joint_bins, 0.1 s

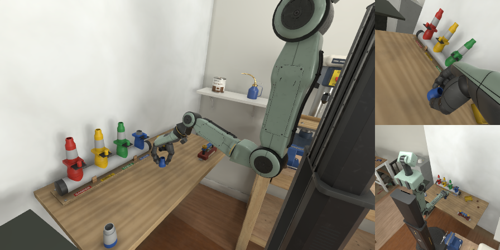R joints 18 -9 110 18 -69 -32, 495 -53 101, 0 -1 -100, 98 22 -1, 24, tips 20 34 148, 31 77 150, 8 76 150, -13 50 70. Torso joints 799. Base. Camera 120 588 610, 35 -85 -38, -90 -41 10

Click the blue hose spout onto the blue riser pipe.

112 126 133 115 130 150 20 128 128 128 128 128 128 128 128 128 128 128 127 128 128 128 128
